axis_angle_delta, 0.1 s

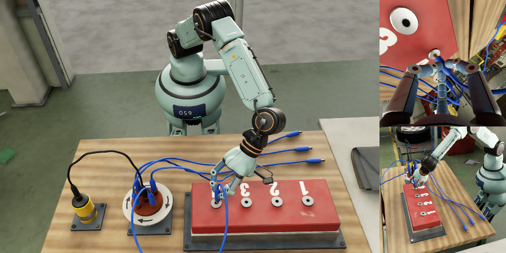R 622 117 157, 33 -53 -78, 40 -67 62, 8, tips 0 -8 143, 13 6 145, -13 5 145. Base. Camera 1177 102 960, -72 -7 -69, -3 100 -7

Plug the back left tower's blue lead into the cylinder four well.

position: 0.0 -0.6 -0.6; gripper: 0.0; thumb: 0.0 0.6 -0.3; index: -1.9 -0.6 -1.1; middle: 1.7 -0.7 -1.0
base: 0.0 0.0 0.0
